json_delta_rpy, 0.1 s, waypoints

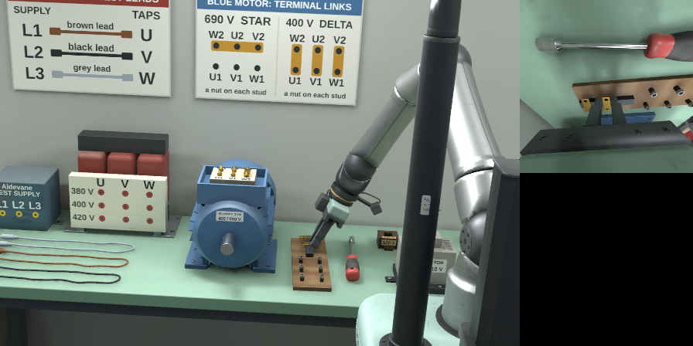R 512 292 31, -2 43 -90, -100 -5 0, 16. Camera -1182 352 800, 94 5 -34, 6 -100 4

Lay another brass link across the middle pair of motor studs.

{"arm": {"position": {"x": 0.0, "y": 0.1, "z": 0.3}, "grip": 0.00}}
